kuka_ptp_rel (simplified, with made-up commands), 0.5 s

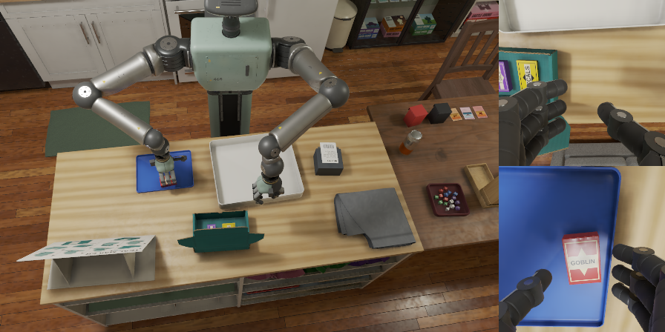R joints 86 63 -111 126 -71 -16 140, 373 -293 77, 0 0 -100, 98 19 0, 62, tips 0 -40 145, 23 39 146, 0 39 147, -23 39 147. L joints 114 20 -116 88 -73 22 66, 582 122 258, 1 1 -100, 0 100 1, 31, tips 0 25 145, 23 -23 146, 0 -24 147, -23 -24 147. Torso joints 811. Base. Camera 1195 -40 1584, -49 7 -87, 6 100 4

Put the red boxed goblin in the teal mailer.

R: PTP_REL {A1 -5.33, A2 -0.72, A3 -1.28, A4 -4.78, A5 5.92, A6 -3.30, A7 -5.72}
R: GRIP(62.4)
L: PTP_REL {A1 0.01, A2 0.07, A3 0.01, A4 0.09, A5 0.01, A6 -0.03, A7 0.02}
